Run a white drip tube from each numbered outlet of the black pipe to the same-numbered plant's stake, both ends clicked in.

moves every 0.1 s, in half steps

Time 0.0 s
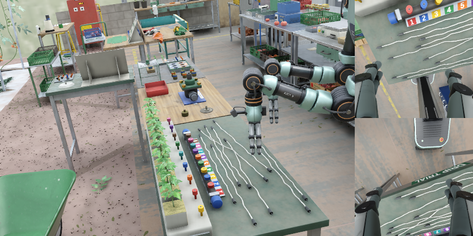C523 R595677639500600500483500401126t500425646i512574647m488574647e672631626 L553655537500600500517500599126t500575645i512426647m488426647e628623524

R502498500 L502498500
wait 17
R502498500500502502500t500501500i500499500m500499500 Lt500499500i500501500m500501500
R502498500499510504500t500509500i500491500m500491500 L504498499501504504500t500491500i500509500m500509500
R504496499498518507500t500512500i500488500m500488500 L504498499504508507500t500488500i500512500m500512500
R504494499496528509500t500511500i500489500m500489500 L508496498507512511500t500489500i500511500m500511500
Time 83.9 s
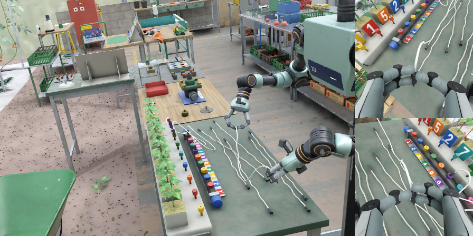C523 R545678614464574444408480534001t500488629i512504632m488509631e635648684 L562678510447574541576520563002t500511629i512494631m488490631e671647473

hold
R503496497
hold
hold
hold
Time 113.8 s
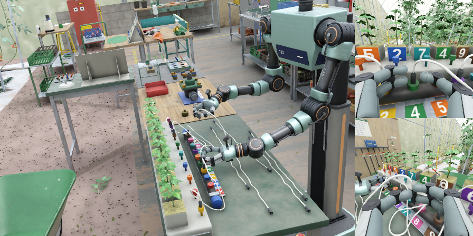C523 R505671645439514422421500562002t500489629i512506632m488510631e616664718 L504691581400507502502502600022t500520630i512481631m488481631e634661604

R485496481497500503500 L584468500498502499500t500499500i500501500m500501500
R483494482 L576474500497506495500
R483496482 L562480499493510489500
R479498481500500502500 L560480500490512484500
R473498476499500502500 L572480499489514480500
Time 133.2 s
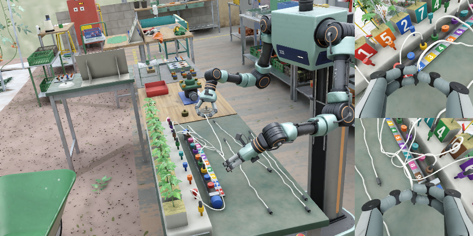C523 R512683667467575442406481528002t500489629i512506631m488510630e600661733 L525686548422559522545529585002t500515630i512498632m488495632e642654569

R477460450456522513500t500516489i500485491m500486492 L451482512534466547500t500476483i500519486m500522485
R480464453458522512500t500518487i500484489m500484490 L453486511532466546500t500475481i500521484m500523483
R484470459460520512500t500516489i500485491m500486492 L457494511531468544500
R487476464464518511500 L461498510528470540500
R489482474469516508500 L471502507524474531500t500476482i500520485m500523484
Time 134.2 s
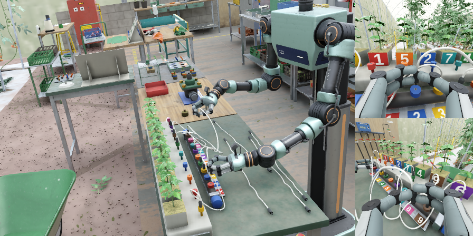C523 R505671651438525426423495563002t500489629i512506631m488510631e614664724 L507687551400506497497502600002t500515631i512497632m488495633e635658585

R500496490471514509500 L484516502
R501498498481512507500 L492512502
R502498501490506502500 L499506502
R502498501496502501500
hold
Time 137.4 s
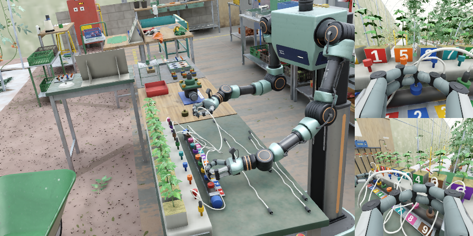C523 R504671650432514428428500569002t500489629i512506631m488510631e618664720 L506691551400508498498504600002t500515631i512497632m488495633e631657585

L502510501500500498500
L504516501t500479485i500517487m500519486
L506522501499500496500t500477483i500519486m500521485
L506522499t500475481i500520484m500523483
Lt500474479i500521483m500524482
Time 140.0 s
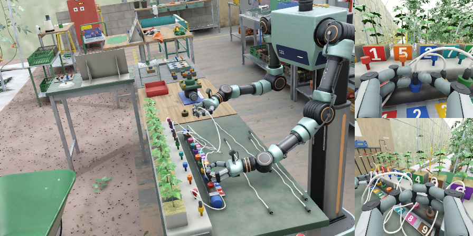C523 R504671650432514428428500569002t500489629i512506631m488510631e619664720 L506693552400507498498504600015t500518630i512485630m488485630e629656585

L521492501i500494501m500494501
L541482506t500501499i500498500
L563472515m500501500
L580468524498502499500t500499500i500501500
L577472526496506493500
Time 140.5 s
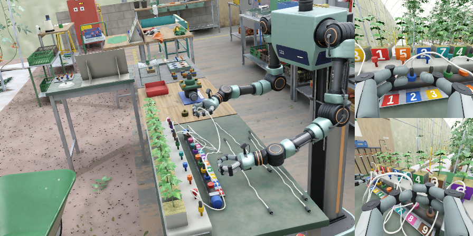C523 R504671650432514428427500569002t500489629i512506631m488510631e618664720 L520688555400509499499505600021t500519629i512482631m488481630e646661587

L562476524493510487500
L558480525490514484500
L565480529489518480500
L582476540488522476500
L596472548485524473500
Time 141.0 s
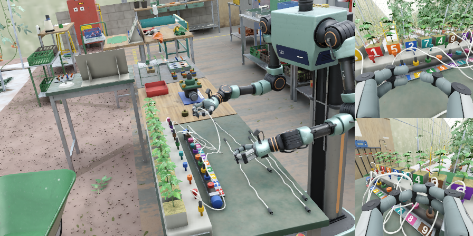C523 R504671650432514428427500569002t500489629i512506631m488510631e618664720 L539683563405528512517514598020t500519629i512482631m488482630e666660584

L607474556482526469500
L607474560479530466500
L604476561478534462500
L594478557477534458500
L568484543480532462500
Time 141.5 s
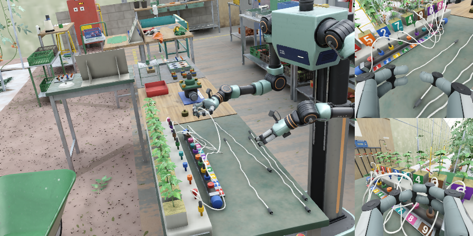C523 R504671650432514428427500569002t500489629i512506631m488510631e618664720 L566677578425561527548522585020t500519629i512482631m488482630e688647569

L542490527482526469500
L520494516488520476500
L508496508492514485500
L503496503496508493500
hold
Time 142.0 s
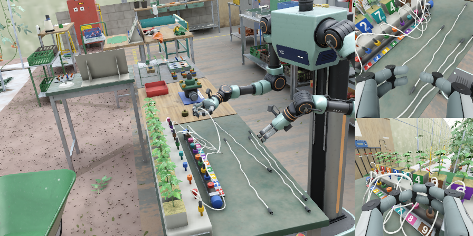C523 R504671650432514428428500569002t500489629i512506631m488510631e618664720 L570677581439574530562520576020t500519629i512482631m488482630e684647565

hold
L500498502
hold
B500501500
B501507500
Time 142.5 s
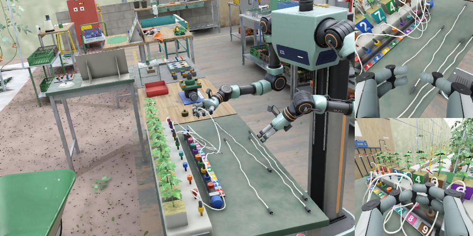C523 R504671650432514428428500569002t500489629i512506631m488510631e618664720 L570677581439574530562520576020t500519629i512482631m488482630e684647565

B503518500
B505531501
B506543501
B508553501
B509559501
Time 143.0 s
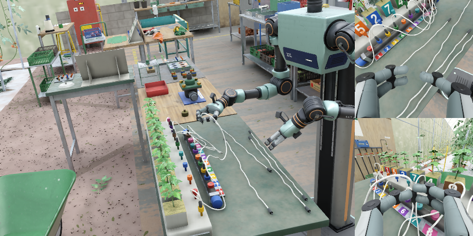C523 R509671629432514428427500569002t500489629i512506631m488510631e622664702 L574677560439574530562520576020t500519629i512482631m488482630e688647548

B510563501
B510564501
B509561501
B508555501
B508549501
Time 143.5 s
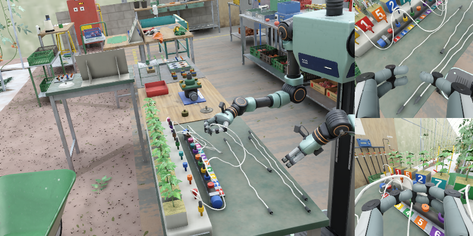C523 R516671596432514428427500568002t500489629i512506631m488510631e629664670 L582677527439573530562520576020t500519629i512482631m488482630e695647516

B506539501
B504526501
B502513501
hold
hold
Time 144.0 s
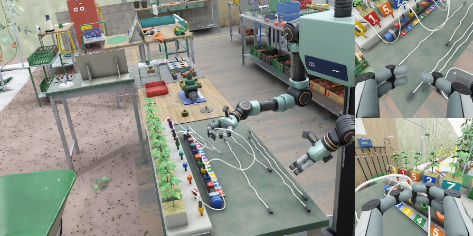C523 R518671586432514428427500568002t500489629i512506631m488510631e631664658 L584677518439574530561520576020t500519629i512482631m488482630e698648504

hold
hold
hold
hold
hold
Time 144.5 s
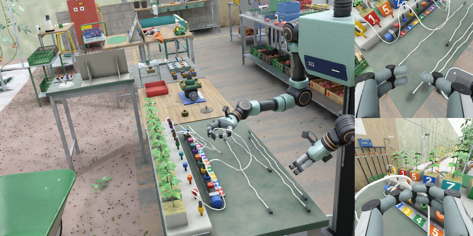C523 R518671586432514428427500568002t500489629i512506631m488510631e631664658 L584677518439574530561520576020t500519629i512482631m488482630e698647504

hold
hold
hold
R474496486499502502500
R443494469497502505500
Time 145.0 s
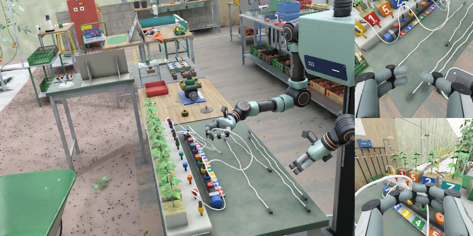C523 R514670584432512428427500569002t500489629i512506631m488510631e629664657 L584677518439574530561520576020t500519629i512482631m488482630e698647504

R412496452496502507500
R397504443495502505500
R397512443495504505500t500518488m500485491
R411522450497504505500t500520486i500482488m500483490
R440530465t500521484i500481486m500481488
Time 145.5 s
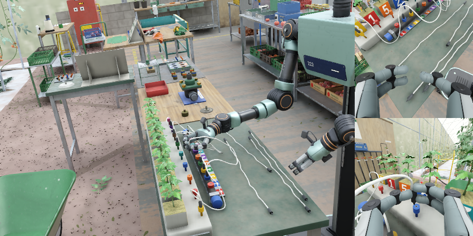C523 R489674570430506429429498570002t500489629i512506631m488510631e605660643 L584677518439574530561520576020t500519629i512482631m488482630e698647504

R461530477t500522482i500480485m500480487
R478528487500500500500t500521484i500481487m500481488
R490522492t500518487i500484489m500484490
R496514499t500516488i500485490m500485491
hold
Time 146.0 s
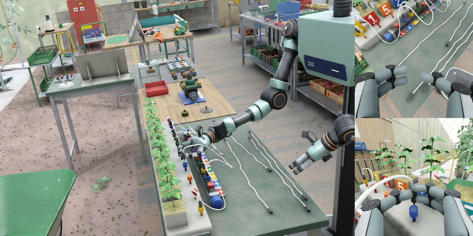C523 R484680567430506429429498570002t500489629i512506631m488510631e596656639 L584677518439574530561520576020t500519629i512482631m488482630e698647504

hold
R502498501
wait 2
R502502500
R503508497502500500500
R503510497
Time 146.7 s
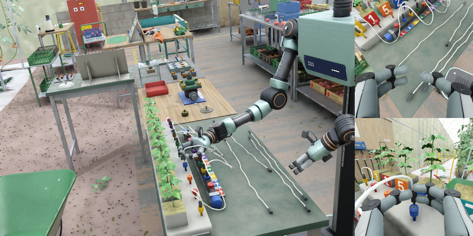C523 R484681567430507429429498570002t500489629i512506631m488510631e596656639 L584677518439574530561520576020t500519629i512482631m488482630e698647504

R502510500
R500510502
R501512504
R503516503502500500500t500519487i500483489m500483490
R503522505t500521484i500481487m500482488
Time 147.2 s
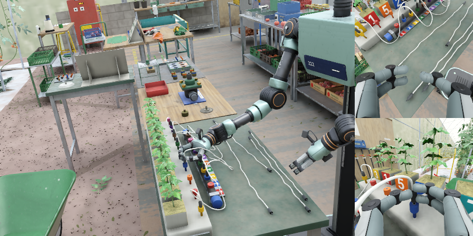C523 R484684567430507429429497570002t500489629i512506631m488510631e595655638 L584677518439574530561520576020t500519629i512482631m488482630e698647504

R503522505502502500500t500522482i500480485m500480486
hold
hold
hold
R504526507501500498500
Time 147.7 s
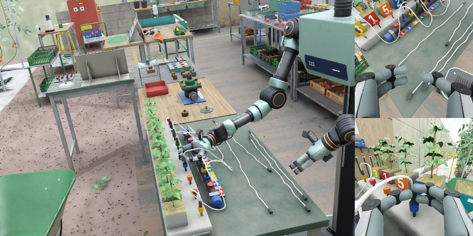C523 R484684567430508429429497570002t500489629i512506631m488510631e594655638 L584677518439573530561520576020t500519629i512482631m488482630e698647504

R506532509503500497500
R507538511
R507544511503502497500
R507544511
R506536509
